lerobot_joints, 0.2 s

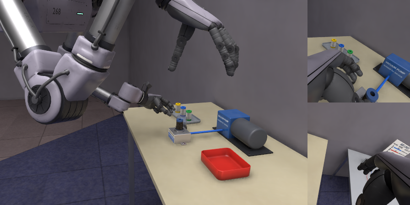R joints 31 14 122 -164 115 -172, 505 -196 1279, 0 0 -100, 100 0 0, 96, tips 15 -12 123, 26 105 124, 5 106 125, -16 106 122, -40 102 103. L joints -34 5 101 -68 -40 158, 330 375 985, 79 0 -61, 0 -100 0, 49, tips 15 -15 124, 23 -79 125, 5 -79 125, -11 -40 66, -27 -38 60. Torso joints 667. Base. Camera 548 -719 1354, -25 93 -28, 96 27 1
{"right_j1.pos": 31.5, "right_j2.pos": 14.3, "right_j3.pos": 121.9, "right_j4.pos": -163.9, "right_j5.pos": 115.2, "right_j6.pos": -171.5, "right_grip.pos": 100, "right_thumb_x.pos": 15.0, "right_thumb_y.pos": -12.0, "right_thumb_z.pos": 123.1, "right_index_x.pos": 25.9, "right_index_y.pos": 105.4, "right_index_z.pos": 124.4, "right_middle_x.pos": 5.0, "right_middle_y.pos": 106.3, "right_middle_z.pos": 125.3, "right_ring_x.pos": -16.1, "right_ring_y.pos": 106.2, "right_ring_z.pos": 121.7, "right_little_x.pos": -39.7, "right_little_y.pos": 102.0, "right_little_z.pos": 103.2, "left_j1.pos": -34.4, "left_j2.pos": 5.3, "left_j3.pos": 100.6, "left_j4.pos": -67.6, "left_j5.pos": -39.8, "left_j6.pos": 158.3, "left_grip.pos": 51, "left_thumb_x.pos": 14.8, "left_thumb_y.pos": -14.5, "left_thumb_z.pos": 124.3, "left_index_x.pos": 23.4, "left_index_y.pos": -78.8, "left_index_z.pos": 125.4, "left_middle_x.pos": 5.0, "left_middle_y.pos": -78.9, "left_middle_z.pos": 125.0, "left_ring_x.pos": -11.3, "left_ring_y.pos": -40.1, "left_ring_z.pos": 65.8, "left_little_x.pos": -27.0, "left_little_y.pos": -37.6, "left_little_z.pos": 59.8, "t1.pos": 667.1, "forward.pos": 0.0, "left.pos": 0.0, "turn_left.pos": 0.0}

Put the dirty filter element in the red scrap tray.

{"right_j1.pos": 31.5, "right_j2.pos": 14.3, "right_j3.pos": 121.9, "right_j4.pos": -163.9, "right_j5.pos": 115.2, "right_j6.pos": -171.5, "right_grip.pos": 100, "right_thumb_x.pos": 15.0, "right_thumb_y.pos": -12.0, "right_thumb_z.pos": 123.1, "right_index_x.pos": 25.9, "right_index_y.pos": 105.4, "right_index_z.pos": 124.4, "right_middle_x.pos": 5.0, "right_middle_y.pos": 106.3, "right_middle_z.pos": 125.3, "right_ring_x.pos": -16.1, "right_ring_y.pos": 106.2, "right_ring_z.pos": 121.8, "right_little_x.pos": -39.7, "right_little_y.pos": 102.0, "right_little_z.pos": 103.2, "left_j1.pos": -34.1, "left_j2.pos": 5.3, "left_j3.pos": 100.2, "left_j4.pos": -67.7, "left_j5.pos": -39.7, "left_j6.pos": 158.5, "left_grip.pos": 49, "left_thumb_x.pos": 14.8, "left_thumb_y.pos": -16.5, "left_thumb_z.pos": 124.3, "left_index_x.pos": 23.4, "left_index_y.pos": -76.8, "left_index_z.pos": 125.4, "left_middle_x.pos": 5.0, "left_middle_y.pos": -78.8, "left_middle_z.pos": 125.0, "left_ring_x.pos": -11.3, "left_ring_y.pos": -40.1, "left_ring_z.pos": 65.9, "left_little_x.pos": -27.1, "left_little_y.pos": -37.7, "left_little_z.pos": 59.8, "t1.pos": 667.0, "forward.pos": -0.1, "left.pos": 0.0, "turn_left.pos": 0.0}
